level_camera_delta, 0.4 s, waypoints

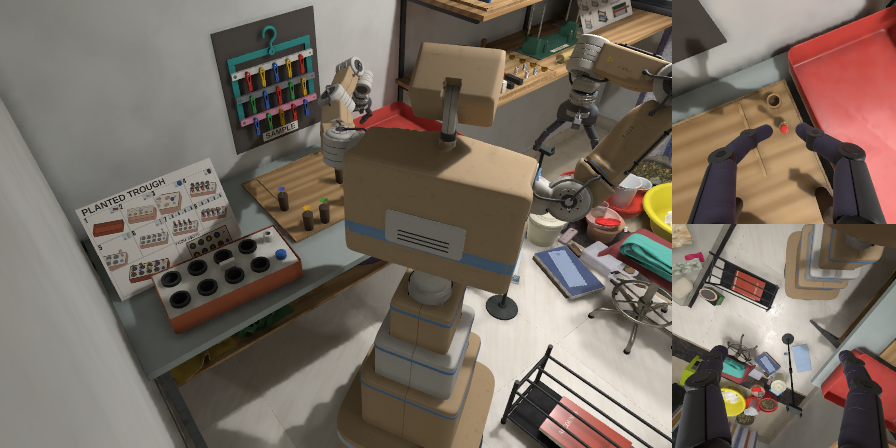R 569 749 1102, 0 100 0, -90 0 44, 126, tips 0 -74 146, 0 74 147. L 27 973 1700, -11 90 42, 97 0 25, 26, tips 0 22 146, 0 -21 146. Base. Camera 1127, -4 66 75, 100 5 0

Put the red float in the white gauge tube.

R499500500500500500500 L500511501500500500501t500500500i500500500 B500500500
